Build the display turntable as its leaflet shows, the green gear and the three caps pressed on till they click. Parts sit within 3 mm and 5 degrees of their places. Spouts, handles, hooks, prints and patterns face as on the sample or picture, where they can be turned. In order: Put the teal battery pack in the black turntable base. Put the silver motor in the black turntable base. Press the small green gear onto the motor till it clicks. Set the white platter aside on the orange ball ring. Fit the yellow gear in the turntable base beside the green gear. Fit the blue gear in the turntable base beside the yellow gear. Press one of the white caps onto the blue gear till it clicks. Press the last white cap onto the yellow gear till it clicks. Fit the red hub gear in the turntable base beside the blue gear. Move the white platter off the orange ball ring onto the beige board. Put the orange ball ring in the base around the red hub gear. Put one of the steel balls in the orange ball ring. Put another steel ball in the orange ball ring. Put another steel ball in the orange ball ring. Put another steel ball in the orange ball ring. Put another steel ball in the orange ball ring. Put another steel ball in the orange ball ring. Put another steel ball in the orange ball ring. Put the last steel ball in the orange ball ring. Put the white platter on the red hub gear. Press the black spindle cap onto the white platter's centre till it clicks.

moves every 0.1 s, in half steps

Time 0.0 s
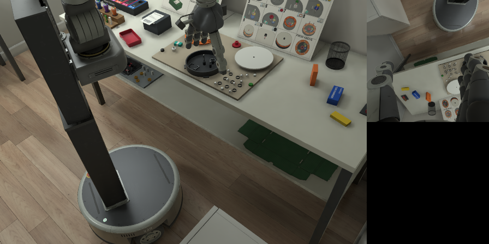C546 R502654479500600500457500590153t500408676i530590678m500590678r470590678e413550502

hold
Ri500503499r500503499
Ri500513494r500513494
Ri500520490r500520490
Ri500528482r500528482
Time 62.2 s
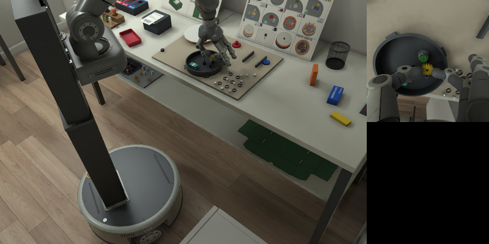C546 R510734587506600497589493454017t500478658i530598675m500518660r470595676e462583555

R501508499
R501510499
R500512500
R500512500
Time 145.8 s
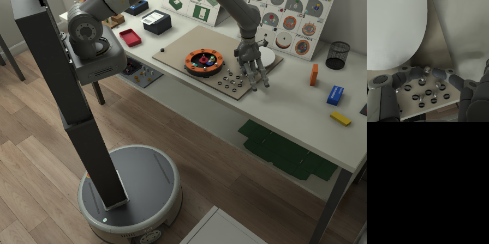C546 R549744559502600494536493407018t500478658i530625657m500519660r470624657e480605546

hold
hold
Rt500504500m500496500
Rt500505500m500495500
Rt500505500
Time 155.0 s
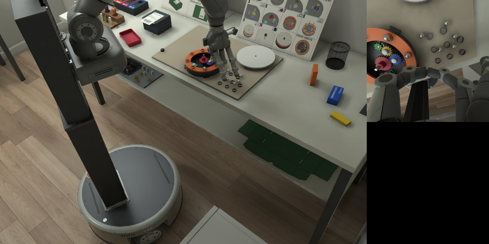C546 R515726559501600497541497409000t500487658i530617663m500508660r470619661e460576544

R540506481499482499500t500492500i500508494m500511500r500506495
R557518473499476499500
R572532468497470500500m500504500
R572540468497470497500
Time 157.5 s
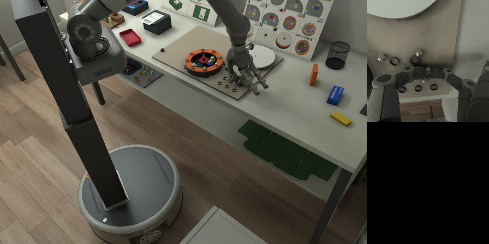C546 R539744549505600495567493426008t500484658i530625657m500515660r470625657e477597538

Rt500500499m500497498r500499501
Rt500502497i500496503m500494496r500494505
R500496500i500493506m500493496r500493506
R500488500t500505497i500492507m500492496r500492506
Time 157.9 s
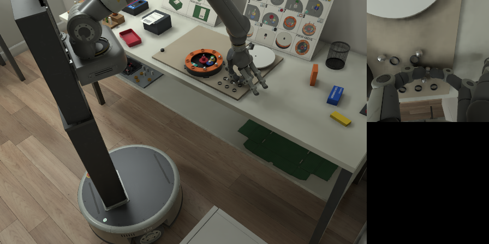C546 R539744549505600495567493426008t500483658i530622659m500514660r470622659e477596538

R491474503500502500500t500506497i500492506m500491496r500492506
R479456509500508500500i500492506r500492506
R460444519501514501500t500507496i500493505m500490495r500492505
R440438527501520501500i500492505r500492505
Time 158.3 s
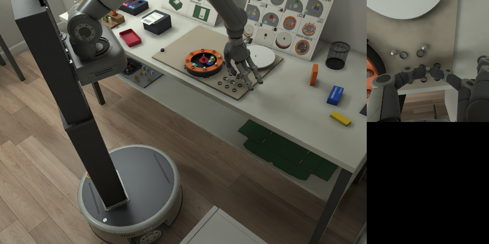C546 R534735551505600496563494422008t500484658i530612667m500514660r470611667e472588539

R424444533501526504500i500492505r500492505e447438517
R413458539501530504500i500493504r500492505e449446518
R406476540503532503500i500493504r500492505e451454527
R404490541503532503500i500494503r500491504e455464531
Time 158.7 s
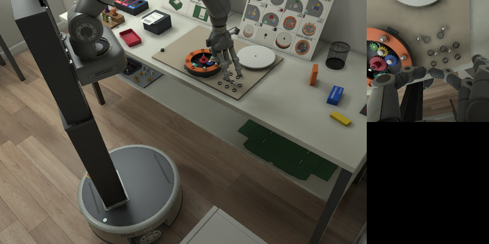C546 R515726559503600496544496410008t500484658i530603672m500514660r470602673e460576544

R406504543503532503500
R407514541504532502500i500496502r500495502
R413522539504530502500i500496502
R426532532503526503500
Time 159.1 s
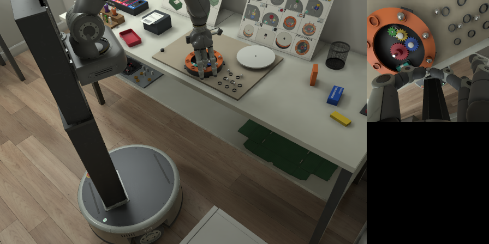C546 R495728568501600499521499402008t500484658i530598675m500514660r470595676e452571552

R444534523503520503500
R464526515501512501500
R480516508500506500500
R491510503
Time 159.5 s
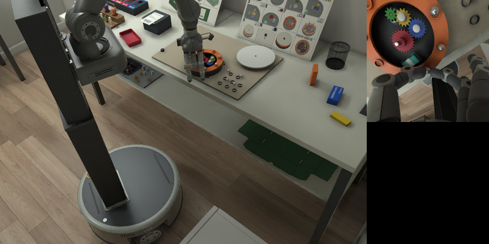C546 R486734572500600499510499401008t500484658i530596676m500514660r470594676e452573557

R499506501
hold
hold
hold
Rt500503498m500495497
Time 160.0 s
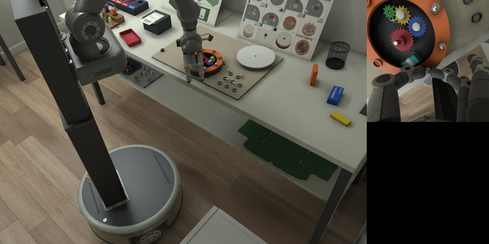C546 R486735572500600499510499401008t500484658i530596676m500514660r470594676e452574557

Rt500501500m500499500
Rt500498500m500502500
Rt500497500m500503500
Rt500495500m500505500
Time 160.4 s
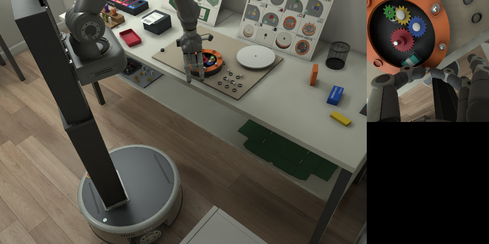C546 R486735572500600499511499401010t500482658i530596676m500516660r470594676e452574557

Ri500509495r500510495
Ri500517490r500517491
Ri500517490r500517491
Ri500516489r500516489
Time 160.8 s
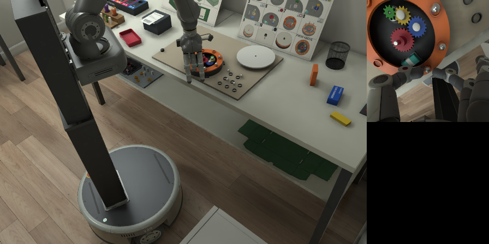C546 R486735572500600499511499401018t500479658i530610668m500519660r470609669e452574557

Ri500513490r500514489
R501496499i500510492r500511491
R501488499
R508476500500504500500i500503497r500504497
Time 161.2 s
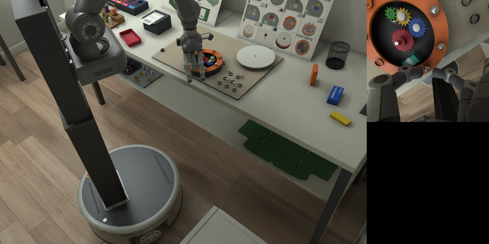C546 R486733572500600499510499401018t500479658i530623658m500519660r470623658e452573557

R520466501500510500500
R540466498499520501500i500501499
R560476496497530500500i500501499
R576490496497538500500
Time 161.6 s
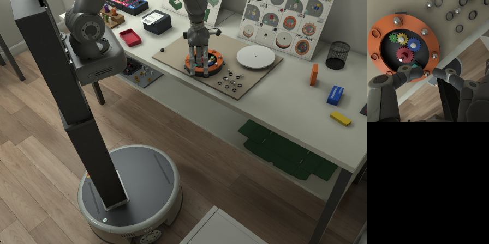C546 R494727571500600499496499400018t500478658i530624657m500519660r470625657e450571556

R588502497496544501500
R595514495496548501500e540550522
R596528497496548501500e549560522
R588538497496544501500e549568522
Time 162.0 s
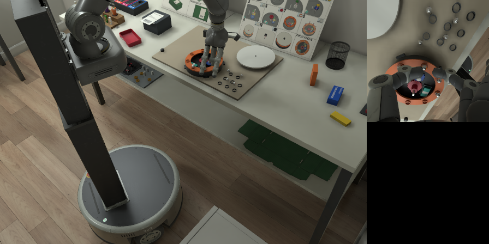C546 R517731571497600495457494410018t500478658i530624657m500519660r470624657e458582561

R574542496497536500500e543566520
R555538497499528499500e535556514
R537526498499518499500e522536506
R520514498499508499500
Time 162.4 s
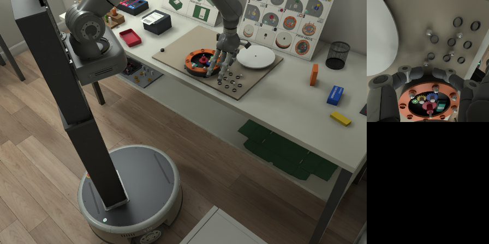C546 R528738570495600494441493419018t500478658i530624657m500519660r470624657e466594565

hold
hold
hold
hold
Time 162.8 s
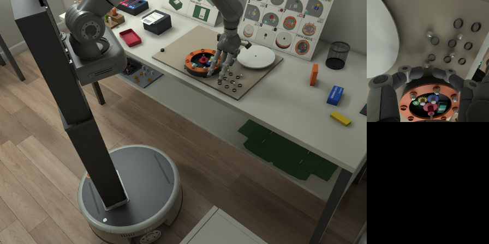C546 R528739570496600494441493420018t500478658i530624657m500519660r470624657e467595565

R499510499
R497520500
R499524499
R500522500
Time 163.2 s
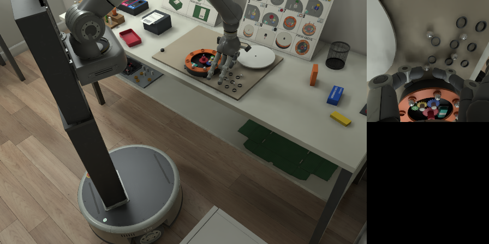C546 R528743570496600494441493420018t500478658i530624657m500519660r470624657e468597565

R500516500
R500510500
hold
hold
hold
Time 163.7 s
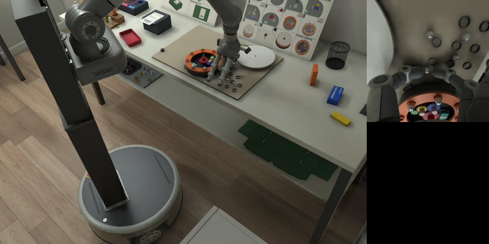C546 R528745570496600494441493420018t500478658i530624657m500519660r470624657e469599565

Rt500505500m500495500
hold
Rt500505500m500494500
Rt500504500m500494500
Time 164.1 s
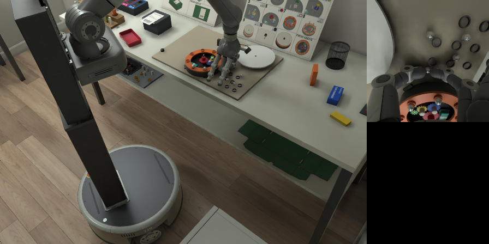C546 R528745570496600494441493420009t500483658i530624657m500515661r470624657e469599565

Rt500499499m500499499
Rt500501498i500499502m500496497r500498501
Ri500496504m500495497r500494505
Rt500503499i500494505r500493506
